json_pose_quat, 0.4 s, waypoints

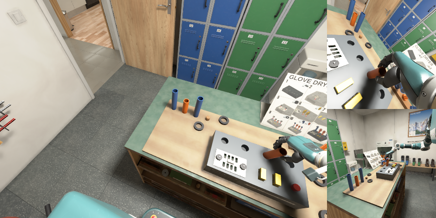R 515 -308 164, 15 7 -99, 85 50 17, 25, tips 15 26 124, 24 66 125, 6 66 125, -10 42 56, -22 42 51. Base. Camera 121 25 733, 56 25 -79, 40 -92 0
{"arm": {"position": [0.515, -0.308, 0.164], "rotation": [0.046, 0.494, 0.865, 0.069], "gripper": 0.025, "thumb": [0.015, 0.026, 0.124], "index": [0.024, 0.066, 0.125], "middle": [0.006, 0.066, 0.125], "ring": [-0.010, 0.042, 0.056], "little": [-0.022, 0.042, 0.051]}, "base": [0.000, 0.000, 0.000]}

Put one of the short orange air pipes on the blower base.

{"arm": {"position": [0.519, -0.306, 0.161], "rotation": [0.029, 0.499, 0.865, 0.045], "gripper": 0.010, "thumb": [0.016, 0.040, 0.121], "index": [0.023, 0.060, 0.124], "middle": [0.006, 0.060, 0.123], "ring": [-0.011, 0.042, 0.056], "little": [-0.021, 0.041, 0.052]}}
